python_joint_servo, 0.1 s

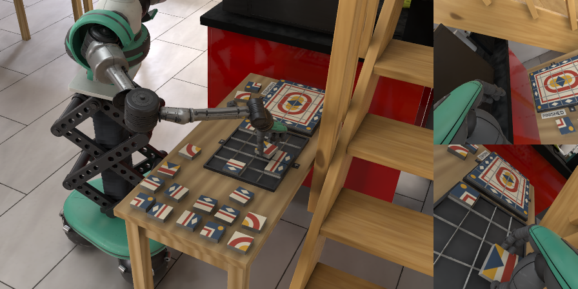R joints 74 53 -71 77 103 -58 -48, 588 -239 57, 0 0 -100, 47 88 0, 50, tips 15 13 124, 24 79 125, 6 79 126, -10 43 56, -22 42 51. L joints 85 61 -33 114 72 -107 39, 479 275 382, 0 0 -100, -100 0 0, 96, tips 15 12 123, 21 -106 124, 4 -106 125, -13 -107 122, -28 -104 102. Torso joints 211. Camera 625 -1619 1081, -12 79 -60, 99 15 1
right.servo_j([1.293, 0.923, -1.244, 1.351, 1.789, -1.010, -0.845])
right.gripper.move(0.050)
right.move_thumb(0.015, 0.013, 0.124)
right.move_index(0.024, 0.079, 0.125)
right.move_middle(0.006, 0.079, 0.126)
right.move_ring(-0.010, 0.043, 0.056)
right.move_little(-0.022, 0.042, 0.051)
left.servo_j([1.478, 1.059, -0.577, 1.995, 1.263, -1.865, 0.682])
left.gripper.move(0.096)
left.move_thumb(0.015, 0.012, 0.123)
left.move_index(0.021, -0.106, 0.124)
left.move_middle(0.004, -0.106, 0.125)
left.move_ring(-0.013, -0.107, 0.122)
left.move_little(-0.028, -0.104, 0.102)
torso.move(0.211)

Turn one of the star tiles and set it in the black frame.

right.servo_j([1.283, 0.860, -1.231, 1.299, 1.821, -1.060, -0.975])
right.gripper.move(0.035)
right.move_thumb(0.016, 0.038, 0.120)
right.move_index(0.023, 0.067, 0.123)
right.move_middle(0.006, 0.065, 0.122)
right.move_little(-0.022, 0.041, 0.051)
left.servo_j([1.478, 1.059, -0.577, 1.996, 1.264, -1.865, 0.683])
